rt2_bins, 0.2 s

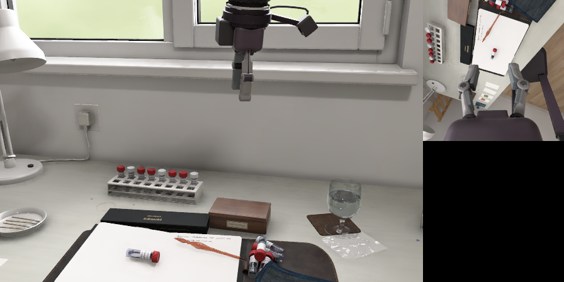R 731 -4 332, 2 16 -99, -34 -93 -16, 41. Camera 360 -555 459, 48 83 -30, 86 -50 -1

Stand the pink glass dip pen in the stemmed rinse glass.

0 125 135 130 140 129 103 143
